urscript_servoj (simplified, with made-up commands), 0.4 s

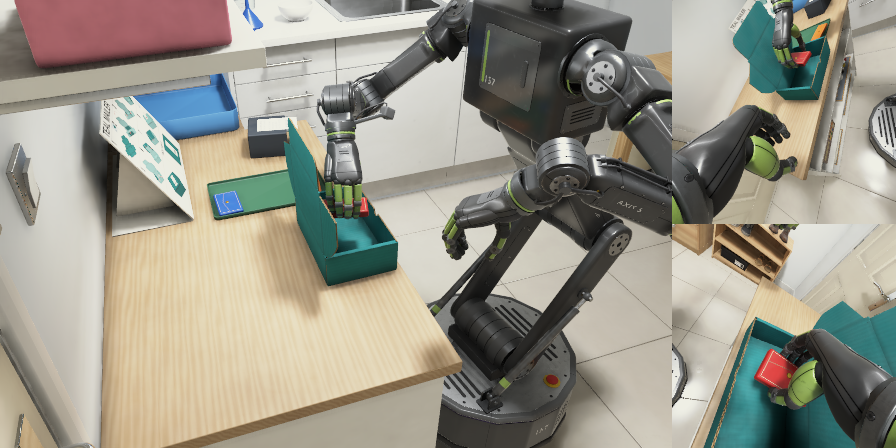R joints 45 24 -45 104 60 -81 -12, 456 -28 913, -1 -2 -100, 38 92 -2, 50, tips 15 14 124, 21 78 125, 4 78 125, -13 78 122, -27 75 109. L joints 17 67 -4 118 92 -80 -24, 389 297 991, -1 0 -100, -56 83 0, 31, tips 15 -24 124, 21 -70 126, 4 -70 125, -12 -70 122, -27 -72 110. Torso joints 435. Base. Camera 919 864 1589, -35 -73 -59, -89 45 -3
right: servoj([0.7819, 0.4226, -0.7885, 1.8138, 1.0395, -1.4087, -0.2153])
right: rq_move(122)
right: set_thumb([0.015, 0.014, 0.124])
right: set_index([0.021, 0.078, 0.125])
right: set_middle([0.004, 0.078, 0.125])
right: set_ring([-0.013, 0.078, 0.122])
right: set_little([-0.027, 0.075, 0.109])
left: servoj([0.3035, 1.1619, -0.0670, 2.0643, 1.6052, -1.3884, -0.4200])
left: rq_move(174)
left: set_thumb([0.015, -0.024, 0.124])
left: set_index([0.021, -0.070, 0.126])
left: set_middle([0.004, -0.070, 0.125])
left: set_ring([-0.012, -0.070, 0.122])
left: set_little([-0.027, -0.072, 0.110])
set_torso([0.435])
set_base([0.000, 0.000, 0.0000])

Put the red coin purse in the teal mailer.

right: servoj([0.7194, 0.3658, -0.8535, 1.7246, 0.9377, -1.2967, -0.2387])
right: rq_move(161)
right: set_thumb([0.015, 0.039, 0.119])
right: set_index([0.020, 0.064, 0.123])
right: set_middle([0.004, 0.070, 0.123])
right: set_ring([-0.012, 0.075, 0.121])
right: set_little([-0.028, 0.075, 0.109])
left: servoj([0.3058, 1.1610, -0.0689, 2.0658, 1.6041, -1.3889, -0.4174])
left: rq_move(173)
left: set_thumb([0.016, -0.024, 0.124])
left: set_index([0.021, -0.069, 0.126])
left: set_little([-0.027, -0.071, 0.109])
set_base([0.000, 0.000, -0.0001])
